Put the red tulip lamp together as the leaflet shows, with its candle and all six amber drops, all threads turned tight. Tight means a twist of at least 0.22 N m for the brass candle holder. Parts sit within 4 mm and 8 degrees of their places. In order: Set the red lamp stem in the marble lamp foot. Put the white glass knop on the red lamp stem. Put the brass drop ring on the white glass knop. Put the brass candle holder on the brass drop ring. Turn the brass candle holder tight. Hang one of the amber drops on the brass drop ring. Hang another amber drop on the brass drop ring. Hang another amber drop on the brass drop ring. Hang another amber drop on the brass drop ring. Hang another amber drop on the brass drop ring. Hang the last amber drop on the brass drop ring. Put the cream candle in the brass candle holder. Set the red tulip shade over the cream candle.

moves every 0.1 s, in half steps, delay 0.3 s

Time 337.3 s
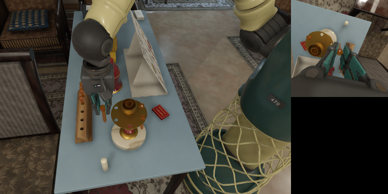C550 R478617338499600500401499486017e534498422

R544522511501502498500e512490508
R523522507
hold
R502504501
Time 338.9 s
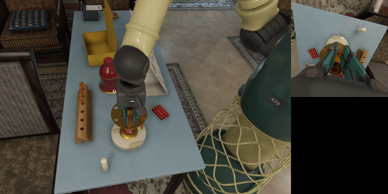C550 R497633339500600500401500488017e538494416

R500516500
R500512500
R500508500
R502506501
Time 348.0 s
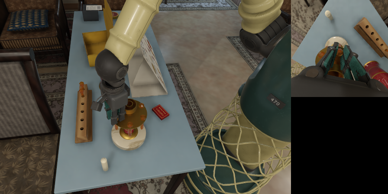C550 R484640344500600500440500580017e542493399

R500504500
hold
hold
R500504500500500500521
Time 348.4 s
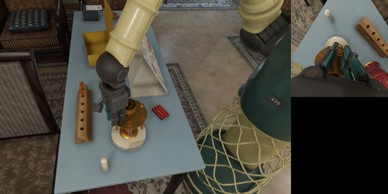C550 R484641344500600499440500580017e541494398

hold
hold
hold
R500494500
R500476500
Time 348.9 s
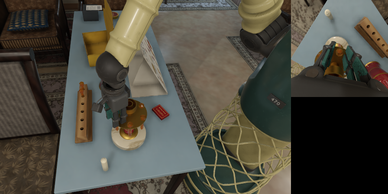C550 R484641344500600499440500580038e541494398

R498452499
R498434499500496500500
R478434509500486500500
R442450527501474498500
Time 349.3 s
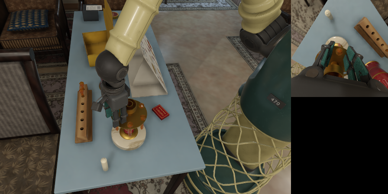C550 R484639344500600499440500580039e542493399

R413476546501462498500
R404506564501452498500
R411528576500446500500
R427542584499442502500
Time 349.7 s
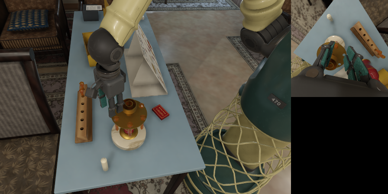C550 R478625347500600499432500573038e544490408

R436552589501440503500e448558592
R438556590502440501500
R440560586502442501500
R440560580502446501500
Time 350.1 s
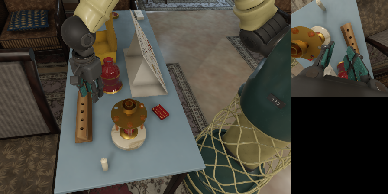C550 R460629363501600499409501542038e531500426

R446554569501456503500
R454548557499466502500
R465544543502474501500
R477538529502484501500
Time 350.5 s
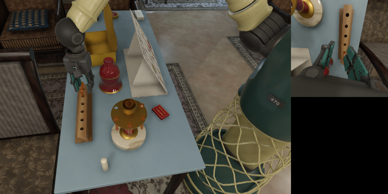C550 R447641381501600500400501500038e521514444

R489528513501490503500
R498512504499496502500e497508510
R502502501e500502509
Re503498504
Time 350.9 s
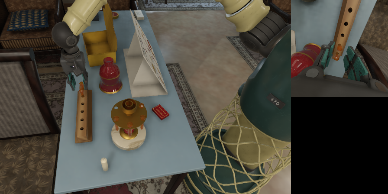C550 R438650391501600500402501481038e515524450

hold
R501506498
R501516498
R501526498
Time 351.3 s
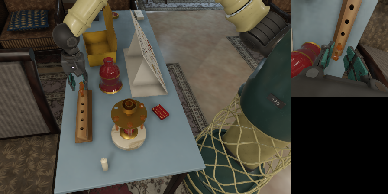C550 R438652392500600500402500479038e515525452

R501530498
R501528498
R502522501
R502514501
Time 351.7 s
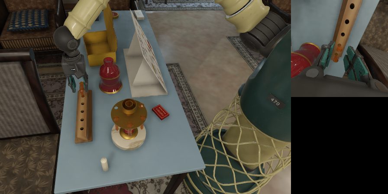C550 R438655392500600500402500479038e514526451

hold
R501502498
hold
hold
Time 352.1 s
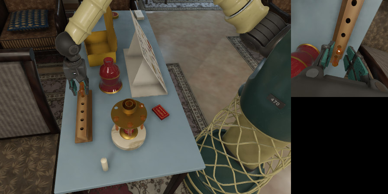C550 R438659392500600500402500479038e512528450

R501500498500500500462
hold
hold
R502502501
hold
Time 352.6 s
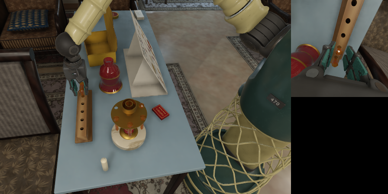C550 R438659392500600500402500479024e512529450

hold
R501490498
R501470498
R504446497e522472515
R508426497e528464520
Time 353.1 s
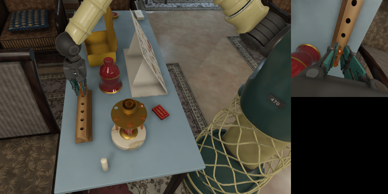C550 R438659392500600500402500479018e512529450

R528414489502502501500e539450517
R557412475500504500500e550434511
R582416465500504500500e559426507
R597420461501504498500e564426505
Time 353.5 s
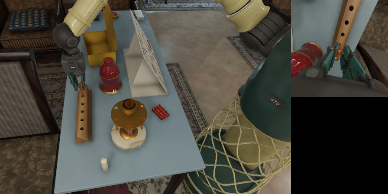C550 R439649392500600500402500479018e516524452

R604430460501506498500e566432501
R608438457501506498500e565434499
R611450452499506497500
R610464445499504497500
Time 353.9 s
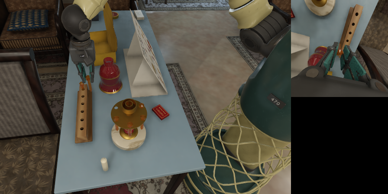C550 R454631385499600500402499482018e528509454

R602480448501504498500
R587492454501504498500
R569502465
R548512475
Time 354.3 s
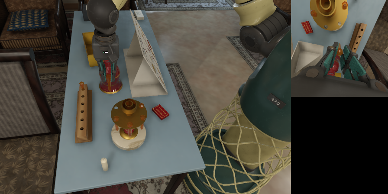C550 R477619375499600499401499486018e541496452

R528514485
hold
R504504497
hold
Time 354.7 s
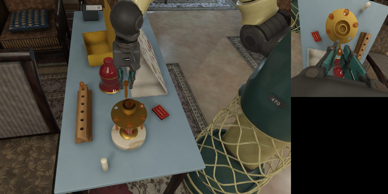C550 R492619368499600500401499488018e547490445

hold
R502512501
R504522500e494506504
R503534499e487510498
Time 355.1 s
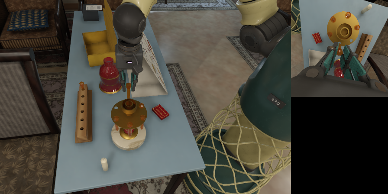C550 R493620367500600500401500488018e547490445

R500540500498502499500e485510490
R500548500e483508485
R503552499e480512481
R503552499e481512480
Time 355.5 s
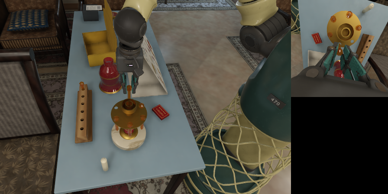C550 R494624367500600500401500488018e545491444

R501546498e482512482
R500536500e487508487
R502526501e493506492
R502516501e497502496
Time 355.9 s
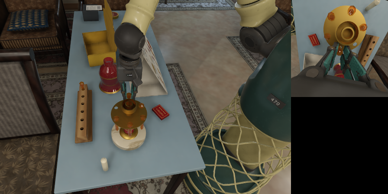C550 R494634367500600499401500488017e540494439

R500510500
R501506498
R501506498
hold
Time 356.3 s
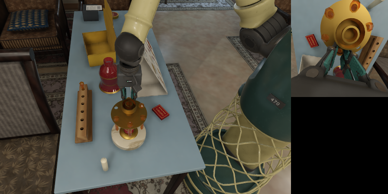C550 R494640367500600499401500488017e537496436

hold
R500502500
hold
hold
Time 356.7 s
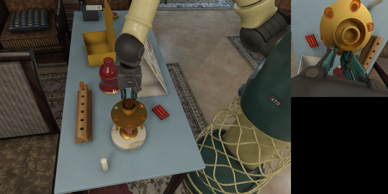C550 R494641366500600499401500488017e537496435

hold
R501502498500500500520
R502504501
R502504501
hold
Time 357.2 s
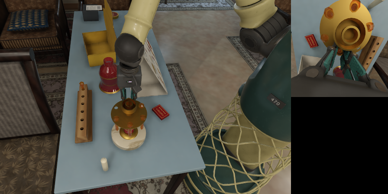C550 R494641367500600499401500488017e537496436

R501494498
R501476498
R496454503
R487438509
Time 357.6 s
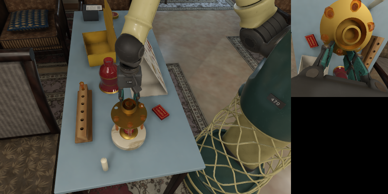C550 R494641367500600499401500488038e537496435

R467446522
R430482542502502501500
R401516560502504501500e468536542
R390536569501504498500
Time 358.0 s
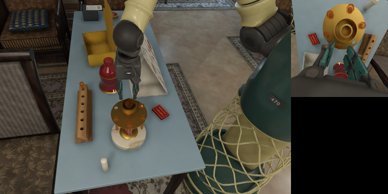C550 R492630368500600499401500488038e541493441

R391542571500504500500
R393544568502506501500
R396546562
R394550561501504503500e454558520
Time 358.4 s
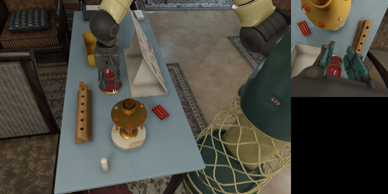C550 R472633381501600499400501491038e535500450

R401550560501504503500e457560519
R416548552501504503500e463552511
R435542537e470542503
R455536524501502503500e476532499
